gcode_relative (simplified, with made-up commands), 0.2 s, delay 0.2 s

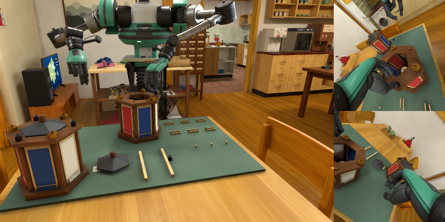R 459 -242 271, 0 1 -100, 94 34 0, 16, tips 15 31 125, 24 62 125, 6 62 125, -10 40 66, -21 39 60. L 428 58 232, 0 1 -100, -66 75 1, 21, tips 16 -30 125, 23 -65 125, 5 -66 124, -10 -40 66, -22 -39 60. Base. Camera 1404 95 468, -94 2 -34, 2 100 0

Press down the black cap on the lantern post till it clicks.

T1 G91 G1 X0.0 Y0.0 Z0.0 A0.0 B0.0 C0.0 S15.8
T2 G91 G1 X0.0 Y0.0 Z0.0 A0.0 B0.0 C0.0 S20.5
